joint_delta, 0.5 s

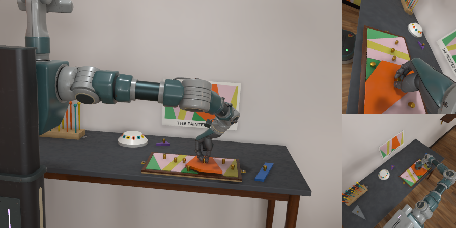R joints 46 88 -68 72 130 -65 -86, 396 -537 47, -9 -6 -99, 57 82 -10, 6, tips 14 36 126, 22 56 123, 4 58 123, -9 33 67, -20 34 61. Torso joints 661. Base. Camera -1034 -598 569, 96 14 -23, 15 -99 4

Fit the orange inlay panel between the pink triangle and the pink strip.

R482506492501544535453494t500510497i499494498m500495498r500499501l501500500 B500500500
